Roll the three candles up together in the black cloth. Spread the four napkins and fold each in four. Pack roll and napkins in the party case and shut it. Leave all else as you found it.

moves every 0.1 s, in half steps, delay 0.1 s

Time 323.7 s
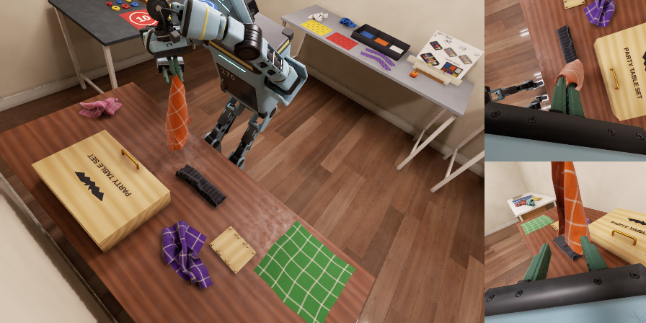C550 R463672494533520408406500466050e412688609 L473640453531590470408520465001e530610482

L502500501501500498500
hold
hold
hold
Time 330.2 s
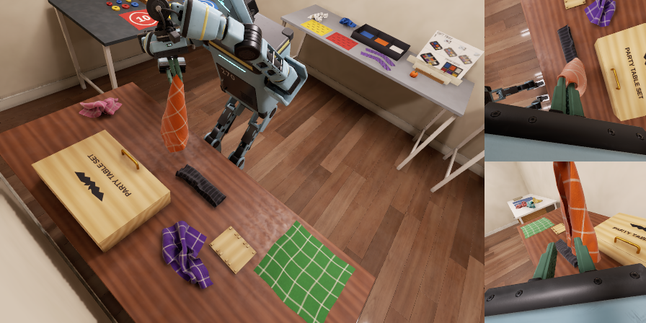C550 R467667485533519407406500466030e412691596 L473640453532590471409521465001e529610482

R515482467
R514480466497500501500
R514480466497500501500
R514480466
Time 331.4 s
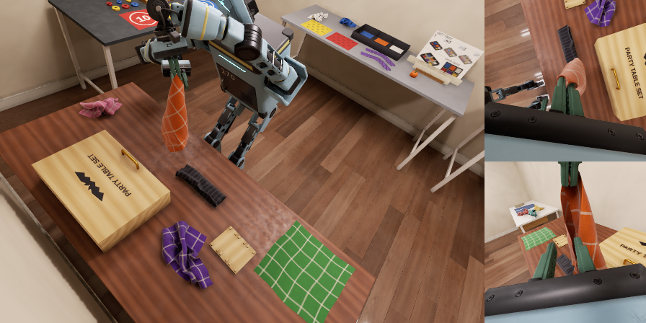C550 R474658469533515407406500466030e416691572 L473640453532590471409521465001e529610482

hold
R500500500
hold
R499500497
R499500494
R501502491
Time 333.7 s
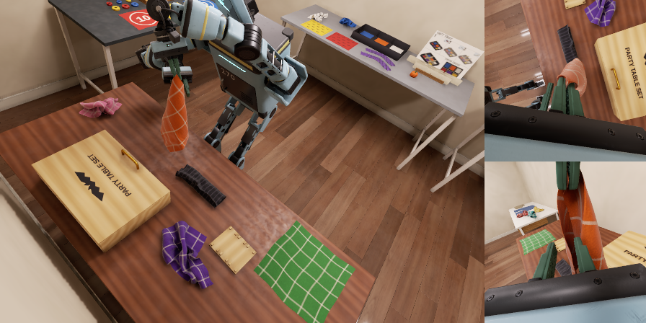C550 R476658458534514407406500466030e419691563 L473640453532590471409521465001e529610482

R503502488
R504500491
R503500495
hold
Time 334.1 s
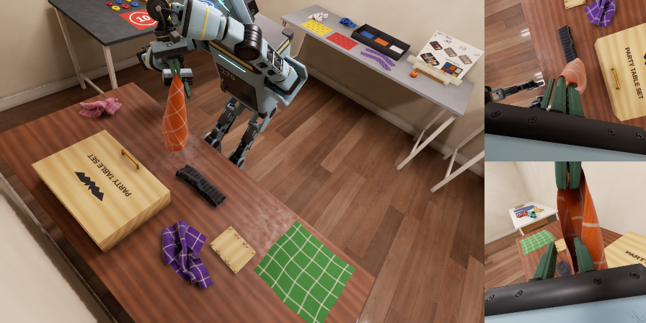C550 R477659456534514407406500466030e420691561 L473640453532590471409521465001e529610482

hold
R498500499
hold
hold
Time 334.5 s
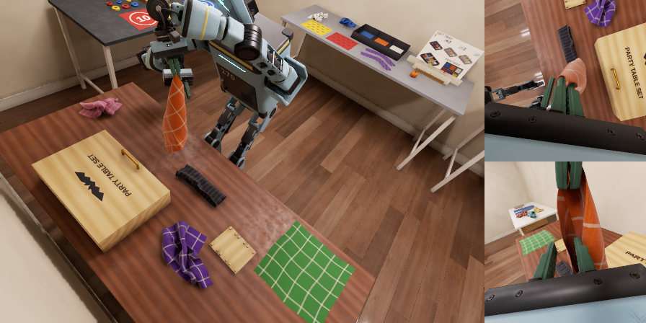C550 R477659455533514407406500466030e420691561 L473640453532590471409521465001e529610482

hold
R500500500500502500480
hold
hold
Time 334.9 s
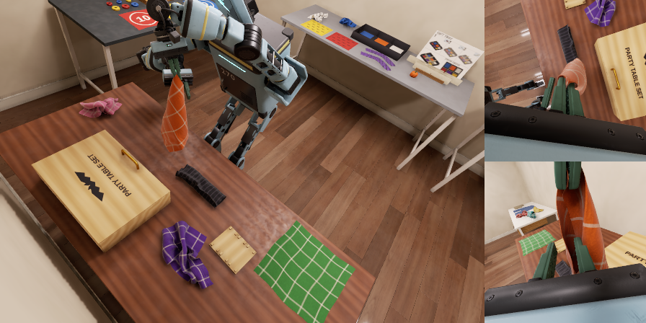C550 R477659455533514407406500467019e421691560 L473640453532590471409521465001e529610482

hold
R500502500
hold
R498504499
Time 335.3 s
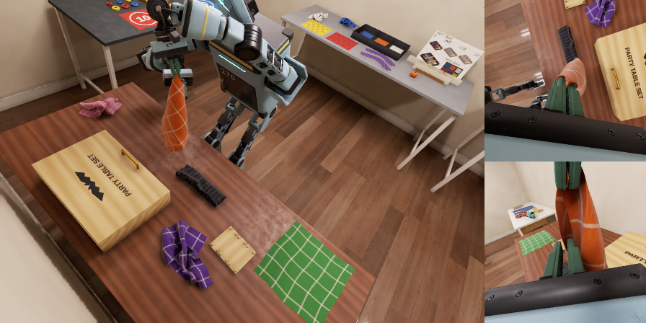C550 R477659455533514406406500467009e421691560 L473640453532590471409521465001e529610482

R498504496
R498506496
hold
R498504499
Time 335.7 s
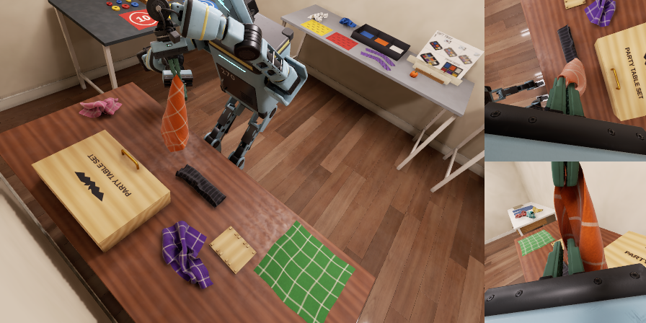C550 R477660455533514407406500467009e421692561 L473640453532590471409521465001e529610482

R498504499
R498504499
R498502499
R498502499
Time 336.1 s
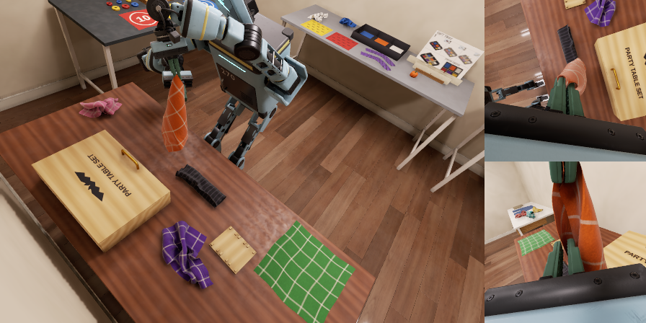C550 R477660454533514406406500467009e421692561 L473640453532590471409521465001e529610482

hold
hold
hold
hold
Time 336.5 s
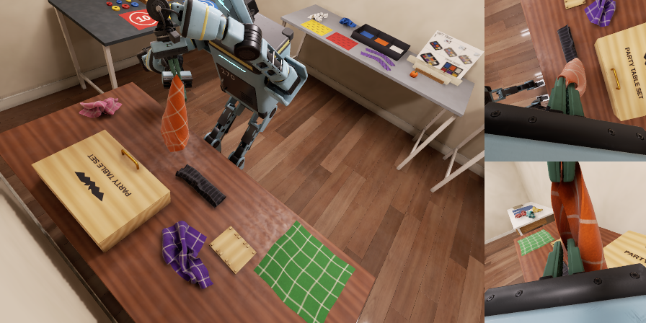C550 R477661454533514407406500467009e421692561 L473640453532590471409521465001e529610482

hold
hold
hold
hold
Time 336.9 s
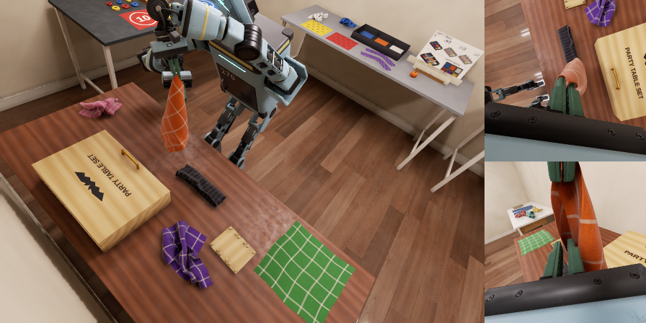C550 R477661454533514407406500467009e421692561 L473640453532590471409521465001e529610482

hold
hold
hold
hold
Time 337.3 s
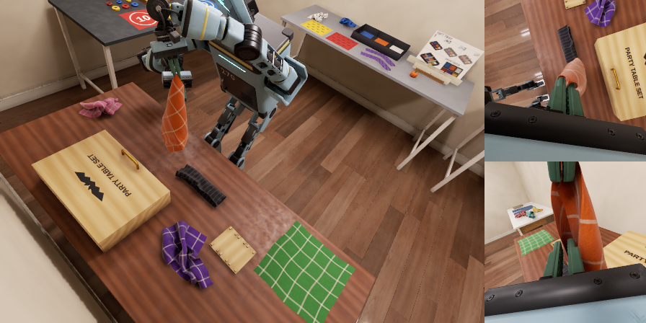C550 R477661454533514407406500467009e421692561 L473640453532590471409521465001e529610482

hold
hold
hold
R501504498
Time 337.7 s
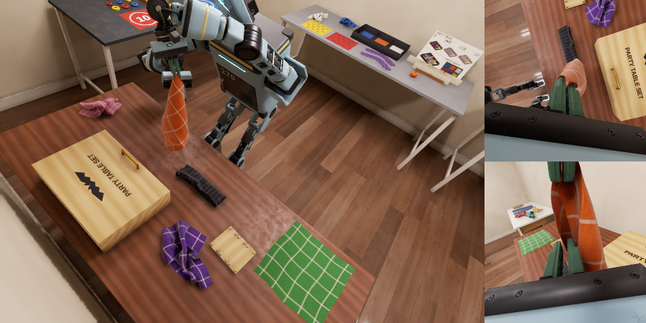C550 R477661454533514407406500467009e421692561 L473640453532590471409521465001e529610482

R501508498
R503514499
R503518499
R503524499500498500500
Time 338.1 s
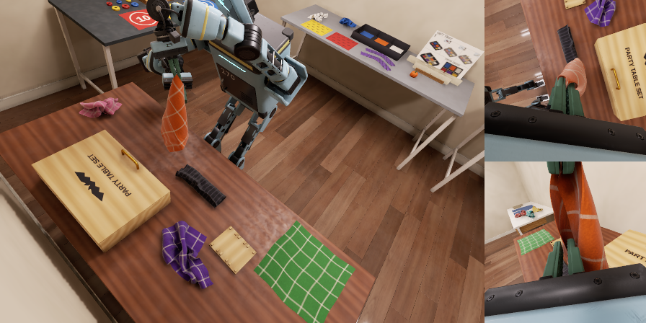C550 R477663454533514407406500467009e421693561 L473640453532590471409521465001e529610482

R502526497
R502528497
R503530499
R503530499
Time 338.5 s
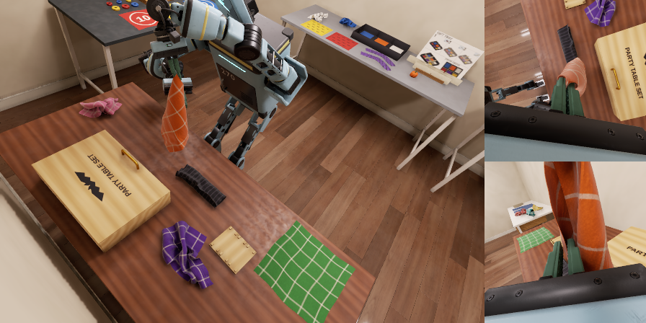C550 R477669453533514407406500466009e422696562 L473640453532590471409521465001e529610482

R502530501
R502528501
R503530499
R503530499
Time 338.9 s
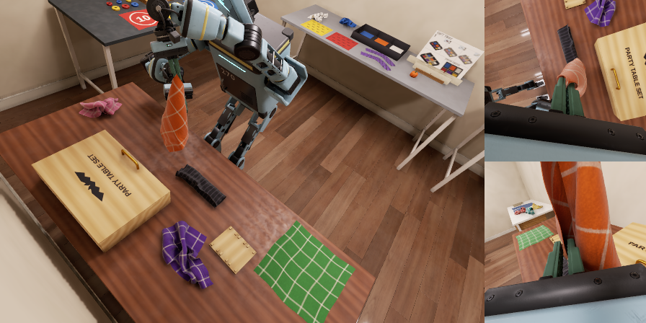C550 R478675454533514407406500466009e423701564 L473640453532590471409521465001e529610482

R503530499
R500524500
R500520500
R500514500
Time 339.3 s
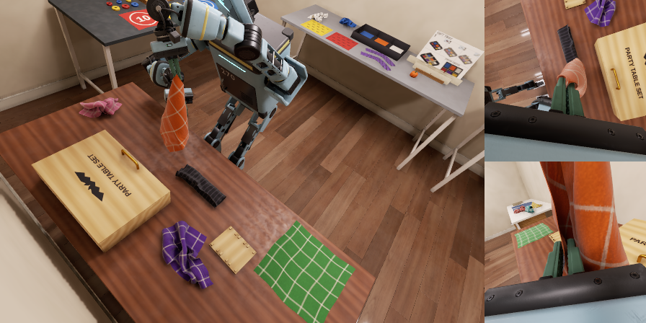C550 R478681453533514407406500466009e425704566 L473640453532590471409521465001e529610482

R500510500
hold
hold
hold
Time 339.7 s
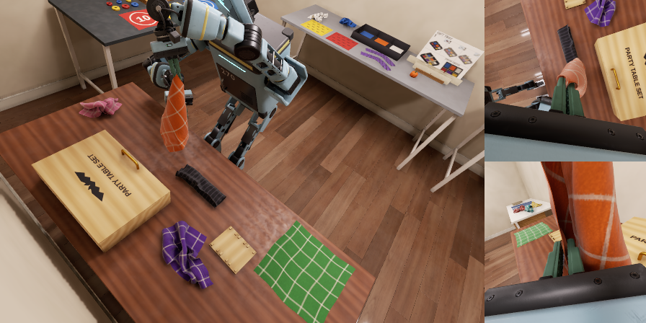C550 R478683453533514407406500466009e425705567 L473640453532590471409521465001e529610482

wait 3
R502504501
R502508501
R502512501
R502516501
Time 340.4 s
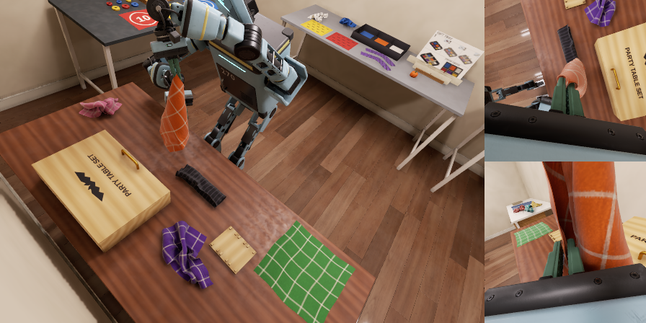C550 R478684454533514407406500466009e425706567 L473640453532590471409521465001e529610482

R501520503
R501520503500498500500
R502516501
R500510500
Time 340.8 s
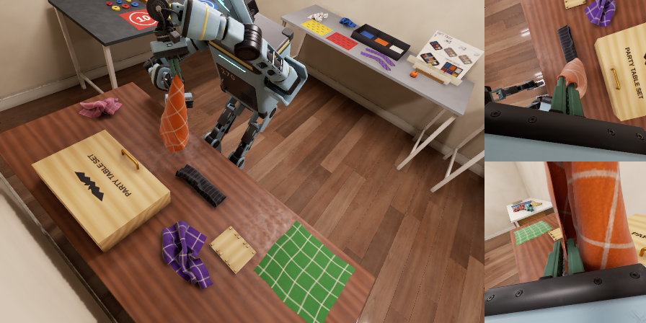C550 R479688454534514407406500466009e426708569 L473640453532590471409521465001e529610482

hold
hold
hold
hold
R500500500500500500495
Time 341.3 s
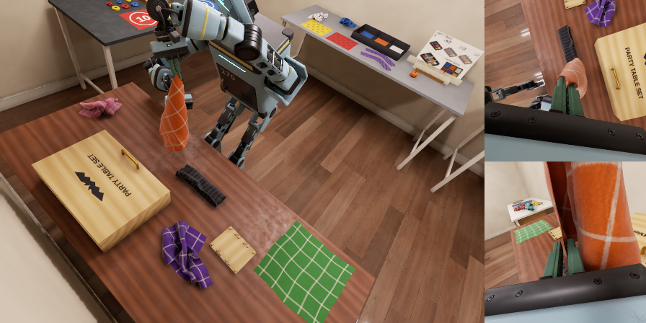C550 R479689454534514407406500466009e426708569 L473640453532590471409521465001e529610482

R500500500500500500495
hold
hold
hold
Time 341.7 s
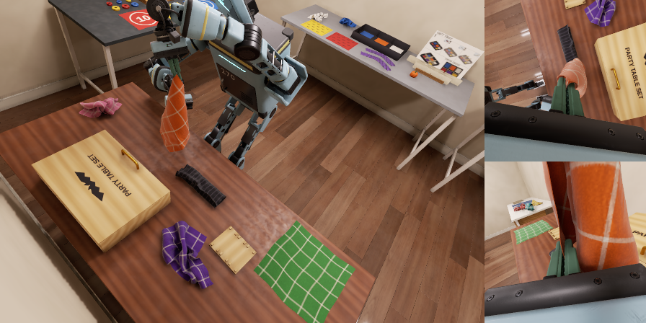C550 R479689454534514407406500466002e426708569 L473640453532590471409521465001e529610482

hold
hold
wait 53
R503500502503502499500 L498502499
R505500506506504499500 L498504499502498501500
